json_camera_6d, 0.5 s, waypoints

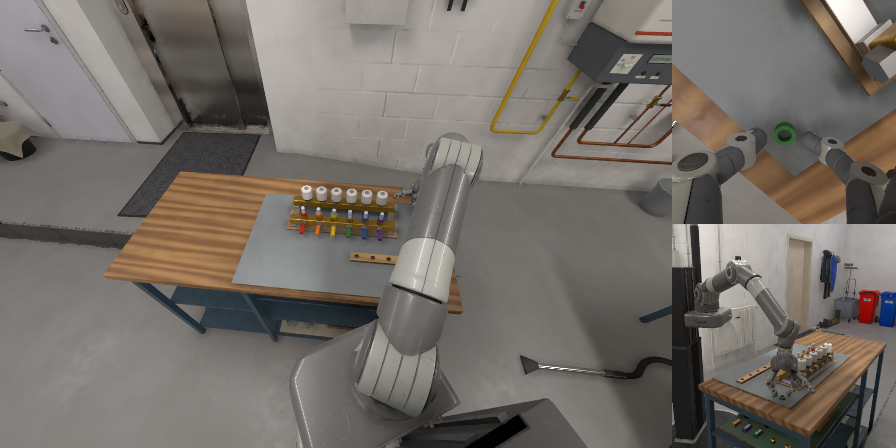R 363 -58 1103, 2 65 76, -63 -58 51, 37, tips 0 -31 176, 30 125 157, 0 29 178, -30 125 157. Base. Head -22 51. Camera 862, 0 -63 -77
{"arm": {"position": [0.363, -0.058, 1.103], "rotation": [-0.776, 0.486, -0.402, -0.631, -0.582, 0.513], "gripper": 0.037, "thumb": [0.000, -0.031, 0.176], "index": [0.030, 0.125, 0.157], "middle": [0.000, 0.029, 0.178], "ring": [-0.030, 0.125, 0.157]}, "base": [0.000, 0.000, 0.000], "head": [-0.390, 0.886]}

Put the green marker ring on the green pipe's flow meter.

{"arm": {"position": [0.363, -0.050, 1.113], "rotation": [-0.776, 0.489, -0.398, -0.631, -0.587, 0.508], "gripper": 0.024, "thumb": [0.000, -0.024, 0.176], "index": [0.030, 0.125, 0.158], "middle": [0.000, 0.022, 0.177], "ring": [-0.030, 0.125, 0.158]}, "base": [0.000, 0.000, 0.000], "head": [-0.390, 0.886]}
